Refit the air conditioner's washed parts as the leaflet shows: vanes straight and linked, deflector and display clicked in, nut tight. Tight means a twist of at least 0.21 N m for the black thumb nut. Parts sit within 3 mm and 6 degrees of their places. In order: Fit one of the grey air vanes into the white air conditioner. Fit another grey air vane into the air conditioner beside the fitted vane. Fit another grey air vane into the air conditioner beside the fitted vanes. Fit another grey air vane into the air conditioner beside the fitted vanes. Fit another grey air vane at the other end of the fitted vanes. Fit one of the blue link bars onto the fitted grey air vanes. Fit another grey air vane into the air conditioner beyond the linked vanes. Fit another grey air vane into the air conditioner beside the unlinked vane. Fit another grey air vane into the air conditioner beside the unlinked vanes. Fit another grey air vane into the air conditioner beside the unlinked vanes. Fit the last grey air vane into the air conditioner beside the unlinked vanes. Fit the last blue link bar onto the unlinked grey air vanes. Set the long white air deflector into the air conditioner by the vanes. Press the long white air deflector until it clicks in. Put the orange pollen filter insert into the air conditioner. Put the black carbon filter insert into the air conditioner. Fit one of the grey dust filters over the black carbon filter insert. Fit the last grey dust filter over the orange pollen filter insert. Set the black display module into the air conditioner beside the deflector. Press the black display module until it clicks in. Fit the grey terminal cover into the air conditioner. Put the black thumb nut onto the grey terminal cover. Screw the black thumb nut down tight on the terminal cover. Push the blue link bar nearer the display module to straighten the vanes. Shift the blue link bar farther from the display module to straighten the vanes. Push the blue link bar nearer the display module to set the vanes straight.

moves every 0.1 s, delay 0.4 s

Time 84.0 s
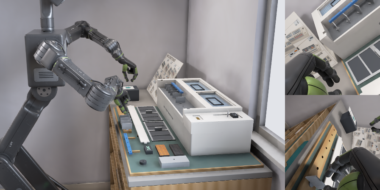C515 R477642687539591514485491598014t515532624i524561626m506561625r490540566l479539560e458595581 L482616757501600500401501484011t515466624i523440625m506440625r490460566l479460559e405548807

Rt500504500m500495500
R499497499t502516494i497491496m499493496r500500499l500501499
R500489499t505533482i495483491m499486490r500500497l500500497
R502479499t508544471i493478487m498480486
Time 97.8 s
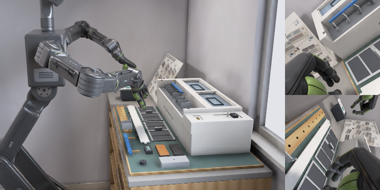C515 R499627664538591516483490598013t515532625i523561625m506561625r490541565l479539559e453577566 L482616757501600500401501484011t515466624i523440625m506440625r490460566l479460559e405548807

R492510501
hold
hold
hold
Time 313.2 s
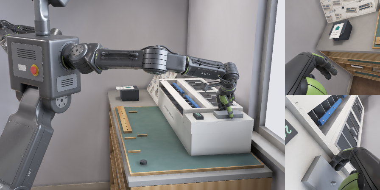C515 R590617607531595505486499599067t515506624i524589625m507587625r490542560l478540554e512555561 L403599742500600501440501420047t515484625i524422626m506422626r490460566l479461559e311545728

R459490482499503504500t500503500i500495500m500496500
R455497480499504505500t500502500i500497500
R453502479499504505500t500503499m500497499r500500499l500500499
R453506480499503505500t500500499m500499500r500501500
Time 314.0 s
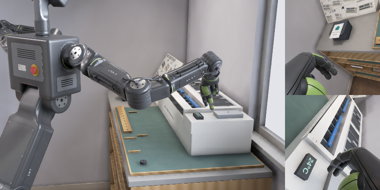C515 R567606596525597503492499600037t515521624i524573625m507573625r490540566l479539560e496583545 L403599742500600501440501420047t515484625i524422626m506422626r490460566l479461559e311545728

R455516481500503505500e460518490
R456518481500503505500t500499500
R457520482500503506500
R458522483500503505500
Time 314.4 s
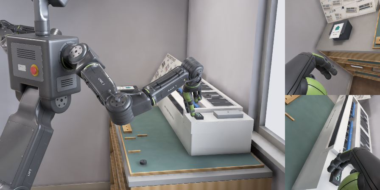C515 R547611587518598502498499600036t515521624i524573625m507572625r490540566l478539559e480594538 L403599742500600501440501420047t515484625i524422626m506422626r490460566l479461559e311545728

R460524483500503505500
R462527484500503505500
R464530485500503505500
R469534486500503505500e462514511
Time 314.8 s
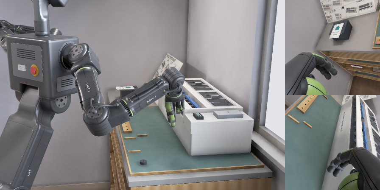C515 R528619579512599501503499600037t515521624i524573625m507572625r490540566l478539559e462602534 L403599742500600501440501420047t515484625i524422626m506422626r490460566l479461559e311545728

R474538488500503504500e468514514
R482536493500502504500e476510511
R490528496e486507508
R496518499500501501500
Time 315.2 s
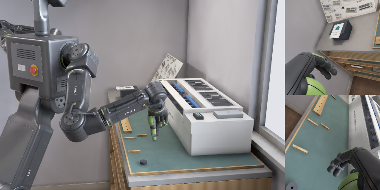C515 R511631571505600500508499600037t515521624i524573625m507572625r490540566l478539559e442607535 L403599742500600501440501420047t515484625i524422626m506422626r490460566l479461559e311545728

hold
R500500500
hold
hold
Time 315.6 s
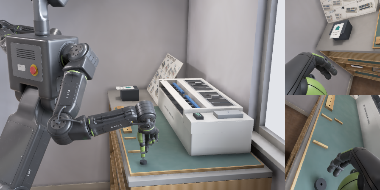C515 R502646567500600500512500599037t515521624i524573625m507572625r490540566l478539559e431612540 L403599742500600501440501420047t515484625i524422626m506422626r490460566l479461559e311545728

hold
R501500501
R502500501
R503500501
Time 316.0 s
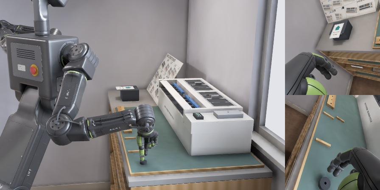C515 R502648567500600500512500599037t515521624i524573625m507572625r490540566l478539559e431612540 L403599742500600501440501420047t515484625i524422626m506422626r490460566l479461559e311545728

hold
hold
hold
R499505501
R498511501t500506500i500494500m500494500
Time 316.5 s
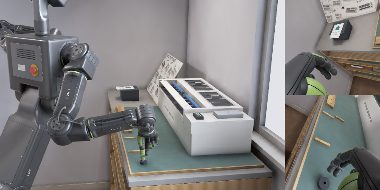C515 R502648567500600500512500599037t515521624i524573625m507572625r490540566l478539559e431613540 L403599742500600501440501420047t515484625i524422626m506422626r490460566l479461559e311545728

R498513500t500502500i500499500m500499500
R499512500t500509499i500496500m500496499r500500498l500500499
R500507501t500504500i500495500m500495500r500500499l501500500
Ri500495500m500496500
Rt500498500i500495500m500499500r500500501
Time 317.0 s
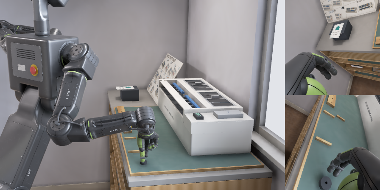C515 R502651568500600500512500599035t515522624i524572625m507571625r490540566l478539559e431613541 L403599742500600501440501420047t515484625i524422626m506422626r490460566l479461559e311545728

R500498500t500502499i500499499m500499499
R501490500t501508498i500497499m500496499r500500498l500500499
R503479501500501500500t501513497i499496498m500495498r500500497l500500497
R509467504500503500500t501513497i499495499m499494498r500500497
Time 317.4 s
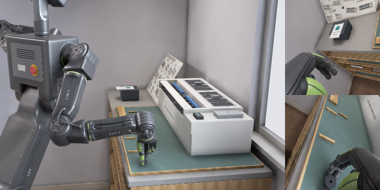C515 R502654568500600501512500599024t515527624i524566625m507566625r490540565l479539559e430614542 L403599742500600501440501420047t515484625i524422626m506422626r490460566l479461559e311545728

R516459507500504500500t501513497i499494499m499493498r500500497l501500497
R524458511500506500500r500500497
R530462513500507501500t501514496i499492498m500492497r500500497l501501498
R535466515500507500500t501515496m500491497r500500497l500500498
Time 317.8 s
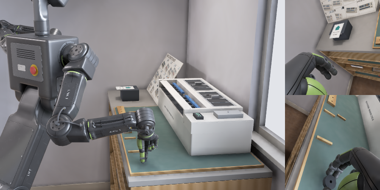C515 R502650568500600501513500599021t515529624i524565625m507566625r490540564l479539558e431613541 L403599742500600501440501420047t515484625i524422626m506422626r490460566l479461559e311545728

R537469516500507500500t501517495i499491497m500490496l500500498
R539471517500507500500r500501497l500501498
R540473518500507500500
R541476518500507499500t501519494i498491497m500490496l500501499
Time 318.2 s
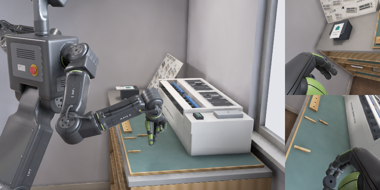C515 R512632572499600500521500598020t516530624i524564625m506565625r490540561l479539555e443609537 L403599742500600501440501420047t515484625i524422626m506422626r490460566l479461559e311545728

R542477518500507499500t501520493r500501499l500501499
R542479519500507499500
R542481519500507499500r499501499l500501499
R543482519500507499500
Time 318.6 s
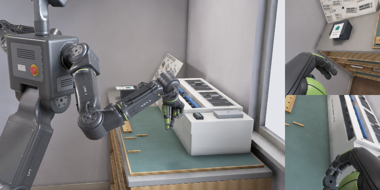C515 R529620579499600501531500595020t515529624i524563625m506565625r490541558l479540552e462604536 L403599742500600501440501420047t515484625i524422626m506422626r490460566l479461559e311545728

R544483519500507499500
R544485519500507499500t501519494i499490497r500502499
R544488519500507499500
R544491520500507499500
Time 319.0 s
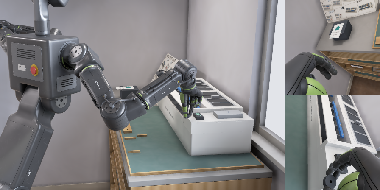C515 R547611588499600501541499591020t515530624i523564625m506565625r490542557l478542551e480596539 L403599742500600501440501420047t515484625i524422626m506422626r490460566l479461559e311545728

R545494520500507499500
R544500519500506499500
R541507517500506499500
R529513511500505498500
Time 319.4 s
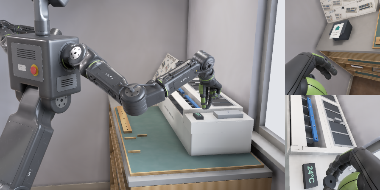C515 R567605596499600501550500586020t515530624i524564625m506565625r490543556l478542551e495584545 L403599742500600501440501420047t515484625i524422626m506422626r490460566l479461559e311545728

R516515505501503498500
R505511501501501499500
hold
hold
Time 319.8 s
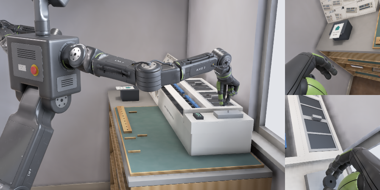C515 R586605605498600501558500581020t515530624i524563625m506565625r490543556l478542551e508564553 L403599742500600501440501420047t515484625i524422626m506422626r490460566l479461559e311545728

R499500500
hold
hold
hold
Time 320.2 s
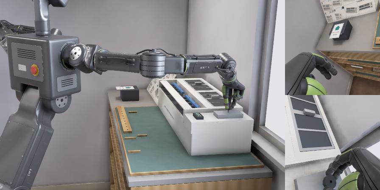C515 R591609607499600501560499580020t515530624i524563625m506565625r490543556l478542551e510558557 L403599742500600501440501420047t515484625i524422626m506422626r490460566l479461559e311545728

hold
R497498499
R496497499
hold
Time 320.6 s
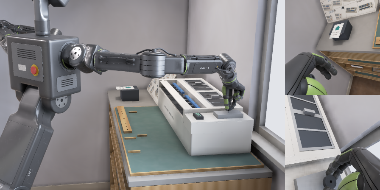C515 R591610607499600502560499580020t515530624i524563625m506565625r490543556l478542551e510557557 L403599742500600501440501420047t515484625i524422626m506422626r490460566l479461559e311545728

hold
hold
R498500501500500498500
R498502502500500497500
R498504501
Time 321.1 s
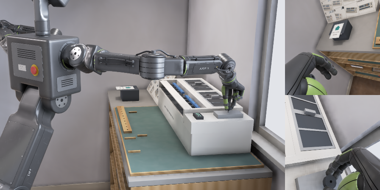C515 R591610606499600502560499580020t515530624i524563625m506565625r490543556l478542551e509559556 L403599742500600501440501420047t515484625i524422626m506422626r490460566l479461559e311545728

R498505499
hold
hold
hold
